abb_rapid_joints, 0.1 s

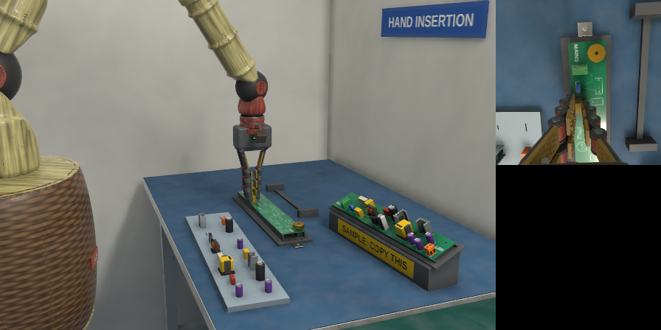R joints -31 30 35 80 -1 35 -72, 552 308 51, -1 -1 -100, 97 23 -1, 9. Torso joints 266. Base. Camera 450 -993 466, 7 97 -25, 100 -7 -2
MoveAbsJ [-30.6,29.9,35.4,79.7,-0.5,35.3,-72.2], vmax, fine, tool0;
g_MoveTo 9.0;
Set_torso [265.6];
Set_base [0.0,0.0,0.0];

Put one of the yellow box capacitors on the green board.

MoveAbsJ [-30.7,30.0,35.6,79.7,-0.6,34.9,-72.1], vmax, fine, tool0;
g_MoveTo 0.0;
Set_base [0.1,-0.1,0.0];
